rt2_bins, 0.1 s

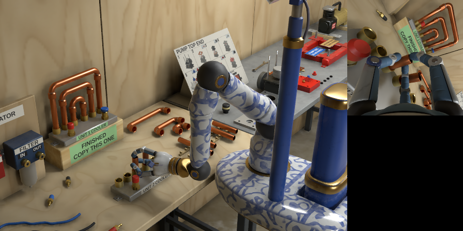R 405 323 86, 97 20 -16, 26 -83 50, 22, tips 0 -19 146, 17 10 146, -16 9 146. Base. Camera -665 1375 1053, 57 -67 -47, -76 -65 0

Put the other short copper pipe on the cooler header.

0 128 128 128 128 128 127 242 128 126 129 130 129 129 126 130 130 128 128 128
